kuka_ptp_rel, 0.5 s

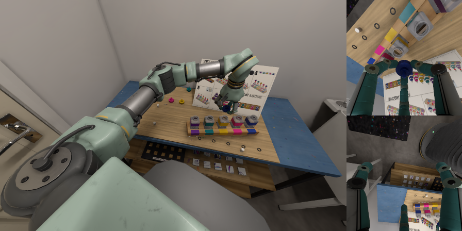R joints -7 112 22 118 -101 113 87, 334 -421 278, 0 0 -100, 0 100 0, 142, tips 0 -82 147, 71 41 147, -71 41 147. L joints 86 16 -75 81 -143 117 129, 593 42 158, 18 -6 -98, -26 96 -11, 32, tips 0 24 146, 20 -12 146, -21 -13 146. Torso joints 345. Base. Head 32 47. Camera 93 41 560, 57 37 -73, 54 -84 0

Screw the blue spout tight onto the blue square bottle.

R: PTP_REL {A1 -1.13, A2 0.63, A3 0.72, A4 -0.19, A5 0.53, A6 -0.63, A7 0.51}
L: PTP_REL {A1 -0.17, A2 0.13, A3 0.08, A4 -0.56, A5 0.17, A6 -0.32, A7 -0.49}
L: GRIP(17.1)
SET_base({forward 12.5, left 14.5, turn_left -3.54})
